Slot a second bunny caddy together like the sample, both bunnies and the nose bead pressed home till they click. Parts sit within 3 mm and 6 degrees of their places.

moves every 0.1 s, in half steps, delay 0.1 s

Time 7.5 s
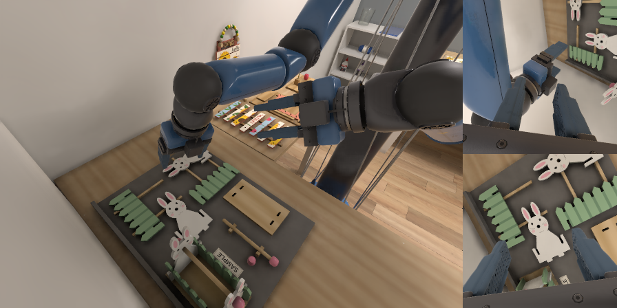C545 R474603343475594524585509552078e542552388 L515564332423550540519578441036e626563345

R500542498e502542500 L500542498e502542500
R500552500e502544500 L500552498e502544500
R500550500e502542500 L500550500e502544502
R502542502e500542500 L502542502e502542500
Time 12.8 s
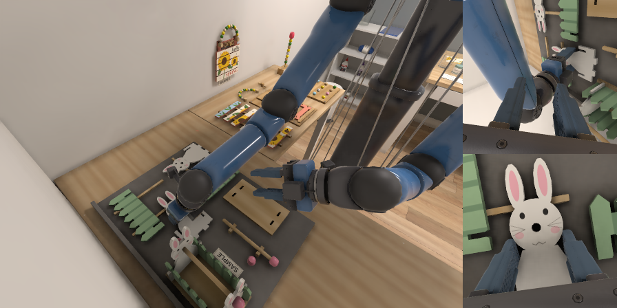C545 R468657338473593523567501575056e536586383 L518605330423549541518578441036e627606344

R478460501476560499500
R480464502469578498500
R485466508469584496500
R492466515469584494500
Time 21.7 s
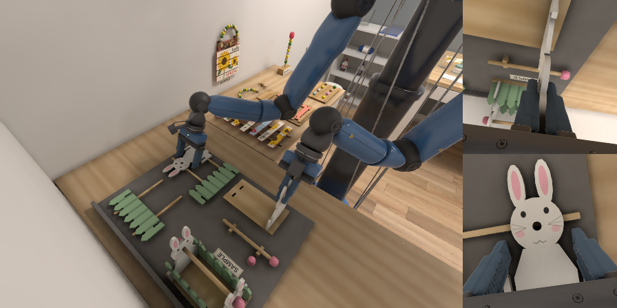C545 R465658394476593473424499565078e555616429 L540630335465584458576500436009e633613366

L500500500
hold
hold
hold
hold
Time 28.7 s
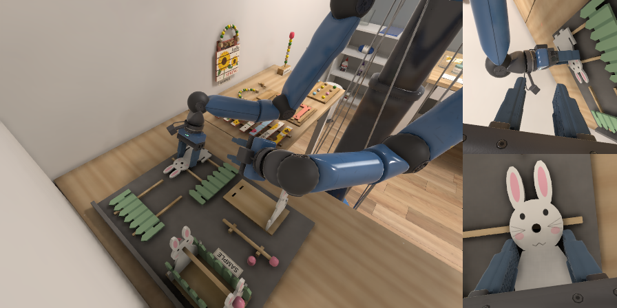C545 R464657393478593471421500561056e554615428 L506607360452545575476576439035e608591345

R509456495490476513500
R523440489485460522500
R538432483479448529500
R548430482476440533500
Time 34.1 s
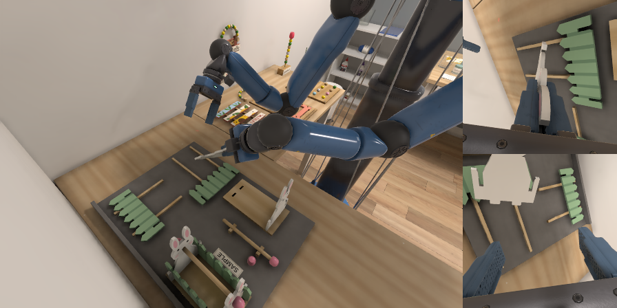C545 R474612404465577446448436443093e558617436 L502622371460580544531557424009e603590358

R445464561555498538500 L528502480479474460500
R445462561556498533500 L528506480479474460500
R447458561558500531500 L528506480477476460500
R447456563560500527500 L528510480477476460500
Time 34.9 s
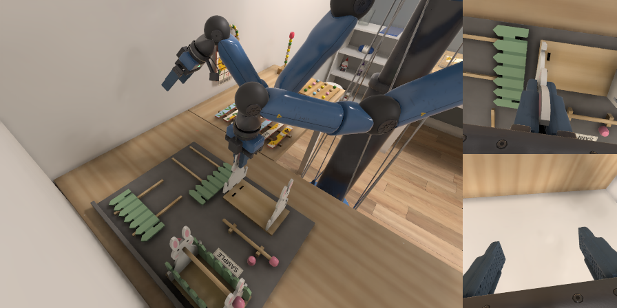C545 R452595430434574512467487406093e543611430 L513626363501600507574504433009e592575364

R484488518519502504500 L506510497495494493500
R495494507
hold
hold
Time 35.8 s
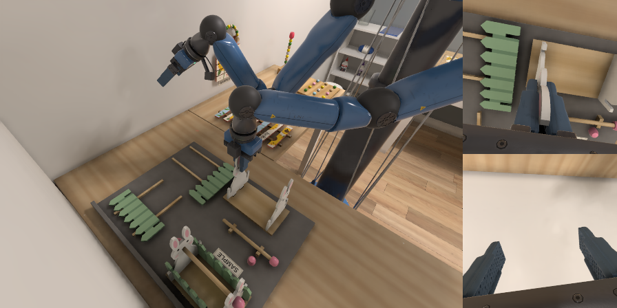C545 R449593432433572519467494406093e542610429 L513629362505600505576500435009e590573364

L500506500
L500508500
L500510500
L500514500
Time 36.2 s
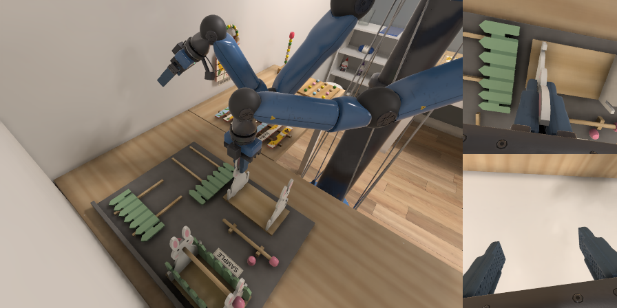C545 R450593432433572519467494406093e542610429 L513631362505600505576500435009e590572364

L500514500
L500520500
L500526500
L500530500
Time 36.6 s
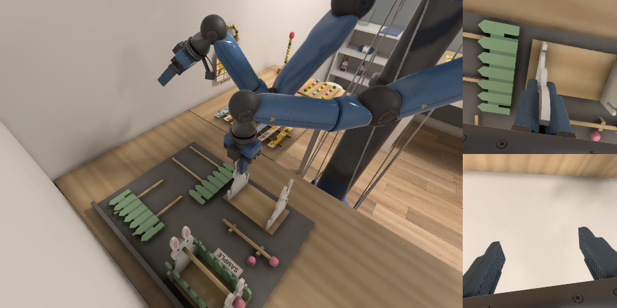C545 R450593432433572519467494406093e542610429 L513631362504600505576500435009e590571364

L500530498500500500500
L500528498
L500518500
L500510500
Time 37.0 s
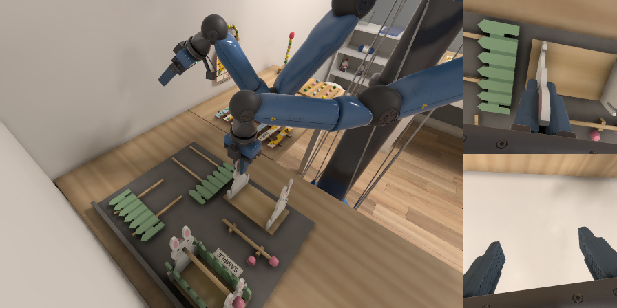C545 R450593432433572519467494406093e542610429 L513631362504600505576500435009e590572365

L500504500
L500502500
hold
hold
L500502500500500500526
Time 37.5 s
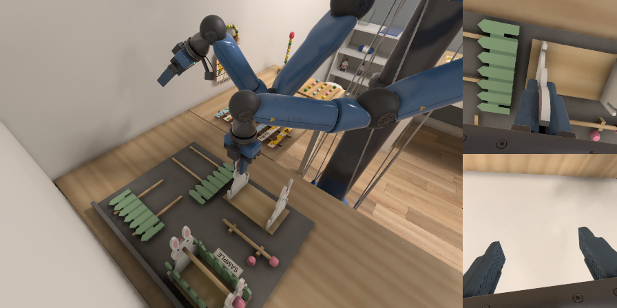C545 R450593432433572519467494406093e542610429 L513631362504600505576500435009e590573365

hold
hold
hold
hold
hold
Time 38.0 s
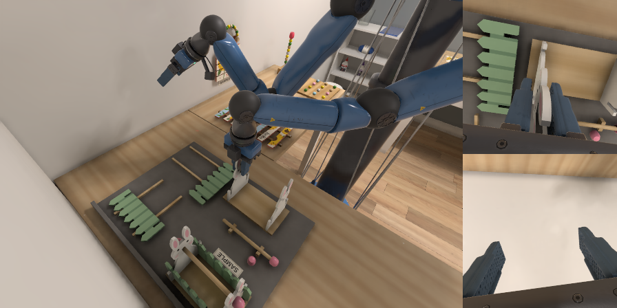C545 R449593432433572519467494406093e542610429 L513632362504600505576500435036e590573365

hold
hold
L500492500
L500480500
L500460498
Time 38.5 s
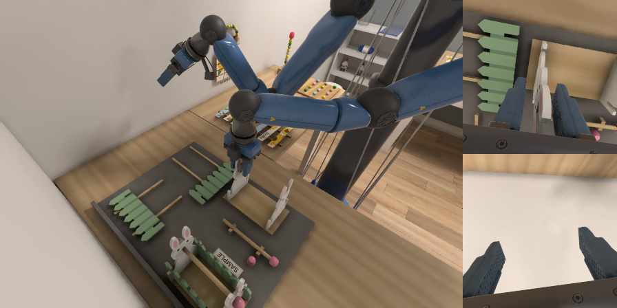C545 R449593432433572519467494406093e542610429 L513630362504600505576500435035e590573365

L500436498
L491414491500504504500
L477400479503508512500
L463404476507514525500
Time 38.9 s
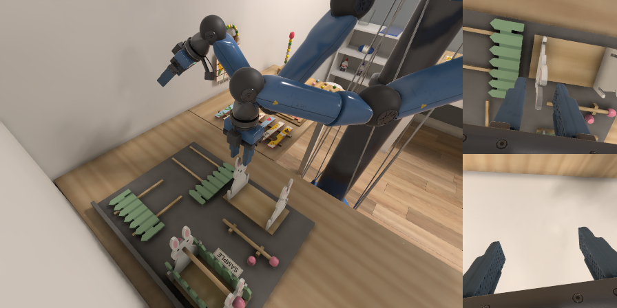C545 R449593432433572519467494406093e542610429 L511612360500600506574504433035e589569363

L448422484511520541500
L444460503516520550500
L447500527523518556500
L456526536525512557500
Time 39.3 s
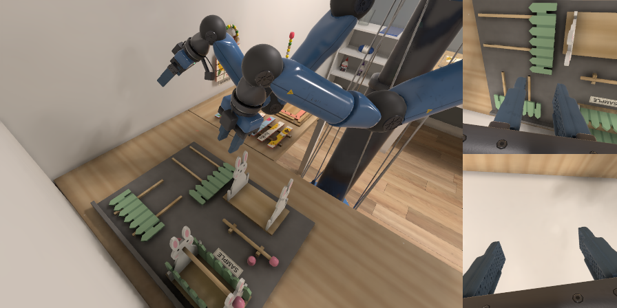C545 R449593432433572519467494406093e542610429 L499603360467592520557536426035e593576359

L463534529525506555500
L472530518522502546500
L481518506514500533500
L490506499508500519500
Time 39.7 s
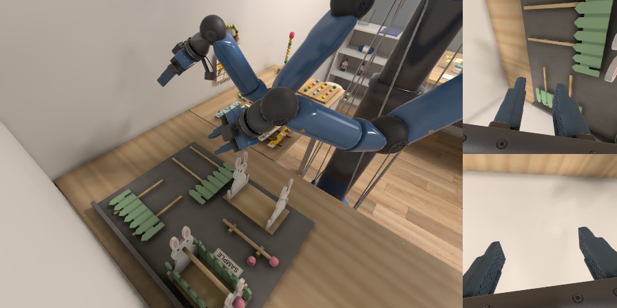C545 R450593432433572519467494406093e542610429 L493608364440573533538563432035e603590358

hold
hold
hold
B500500501
B501502510
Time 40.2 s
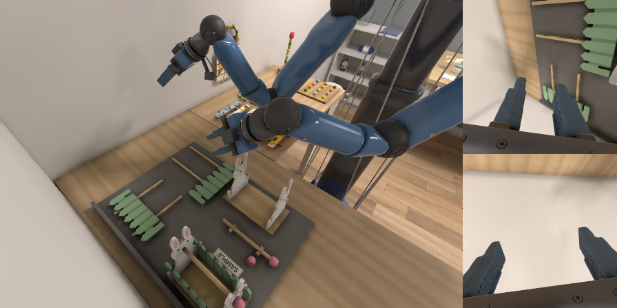C545 R449593432433572519467494406093e542610429 L492608364438570535536565433035e604591358

B503506526
L502500498 B506510543
B508512555
B508514562
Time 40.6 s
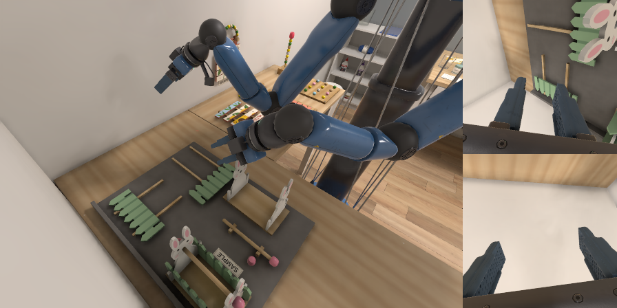C545 R450594412432572512476494403093e543610414 L499608348435570528542565436035e613591350

B508515563
B507513558
B506510548
B504507533
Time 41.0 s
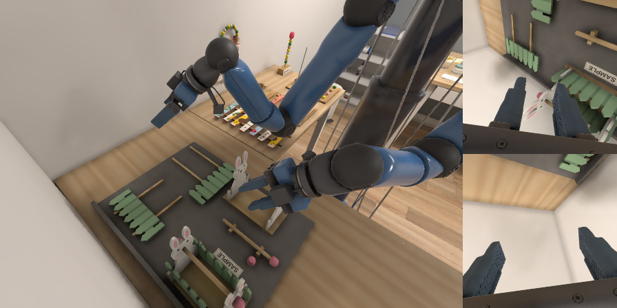C545 R458593369431572500494494400093e548610391 L518608316430570516553565446035e628591340

B502503516
B500499511
B501496523
B502495541
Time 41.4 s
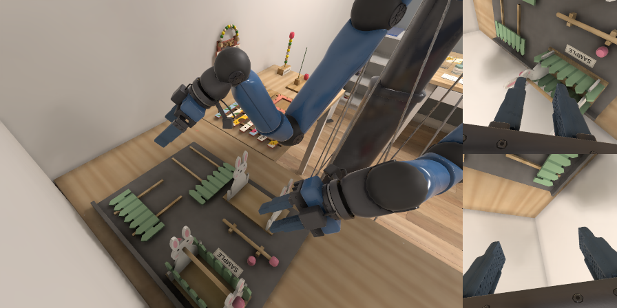C545 R461593358431572496500494400093e550610384 L524608308430570512556565449035e632591339

B503494552
B503494553
B503495544
B502498527
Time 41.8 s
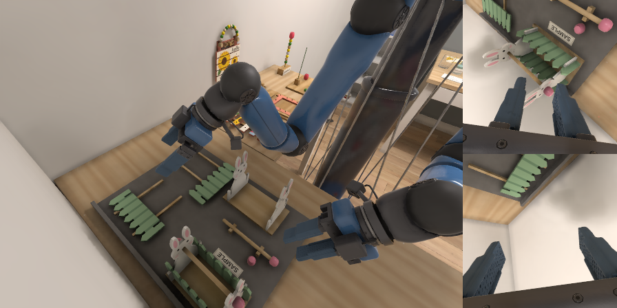C545 R468593330432572485515494401093e552610370 L538609290429570501563565458035e640591337

hold
hold
hold
hold
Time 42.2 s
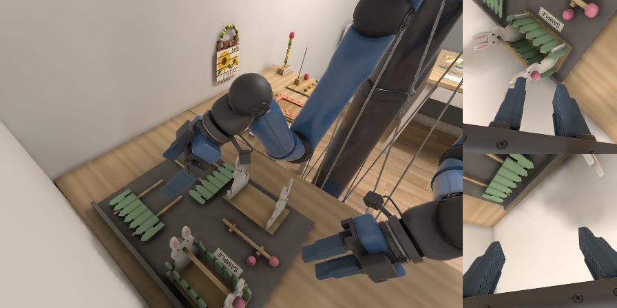C545 R470593325433572483518494402093e552610368 L541608287429570499564565459035e641591337

hold
R487498505500506500500 L501524498
R468496515500516500500 L500542500
R444496520500536496500 L501532503
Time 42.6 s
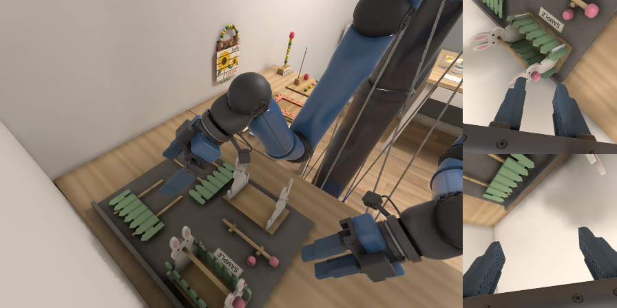C545 R468593326432572486514494401093e550609367 L541612287429570499564565460035e642592337

R426500521499554491500 L499510502
R417508513498562488500
R418522500495566485500
R430544490494562484500
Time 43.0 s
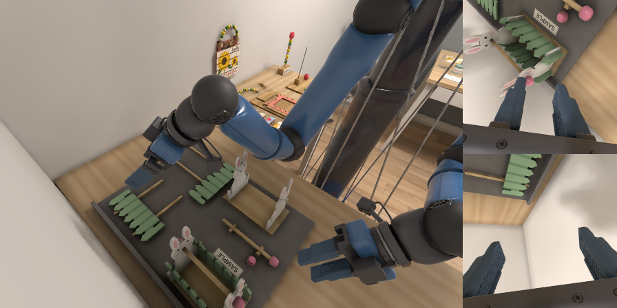C545 R452594329437577512474493404093e537597358 L541614287429570499564565460035e642592338

R444566483493556482500
R463592484493546482500
R481610490493534482500
R496622498494522484500
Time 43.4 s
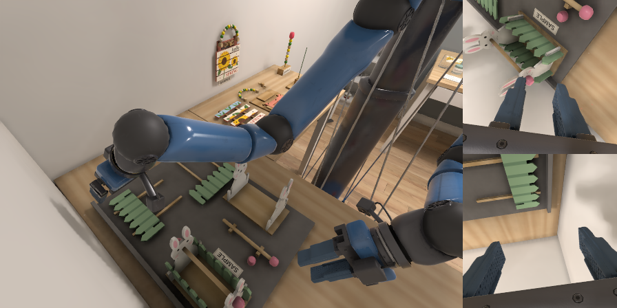C545 R441611326457585529438496422093e527585353 L541614287429570499564565460035e642592338

R505622504494514484500
R511618511496502490500
R511606515496492494500
R508582516497492497500
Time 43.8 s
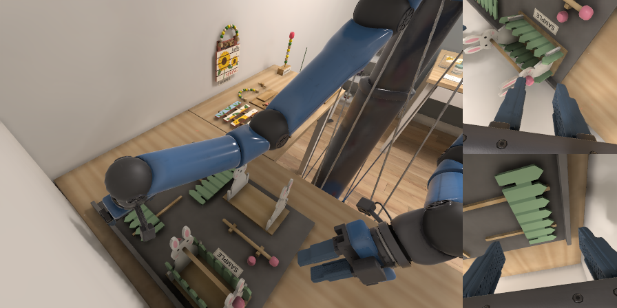C545 R442637327467590530432500426093e527587356 L541615287429570499564565460035e642592338

R503550512499494497500
R502524505
hold
hold
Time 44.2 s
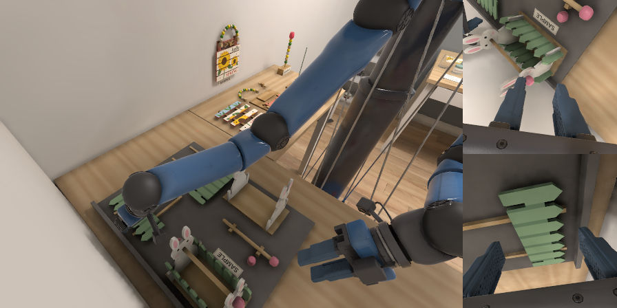C545 R442647330468591528435500424093e528589357 L541614287429570499564565460035e642592338

R500498500
hold
R499502502
R497506503
R493516506
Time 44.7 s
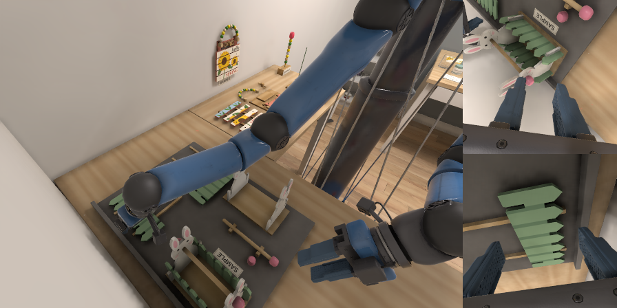C545 R442648330468591528435500424093e528588357 L541614287429570499564565460035e642592338

R490526509
R488534512
R487538514
R488532512
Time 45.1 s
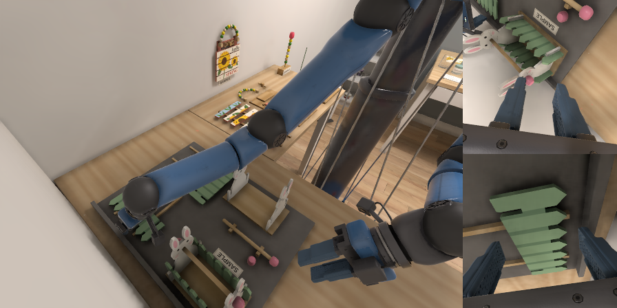C545 R439655332468591528435500424093e525585357 L541614287429570499564565460035e642592338

R492522508
R497512503
hold
R500500500
